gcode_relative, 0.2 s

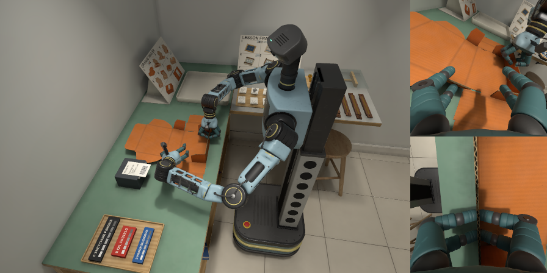R 387 -42 25, 0 20 -98, 100 0 0, 0, tips 19 -7 106, 19 5 106, -19 6 106, -19 -6 106. L 519 136 92, 2 -90 -43, -93 -18 34, 80, tips 19 48 131, 19 -48 131, -19 -48 131, -19 48 131. Base. Camera 212 992 1027, 14 -72 -68, -99 -16 -3

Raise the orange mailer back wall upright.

T2 G91 G1 X-0.7 Y-17.3 Z3.9 A0.5 B0.0 C-0.1 S80.0
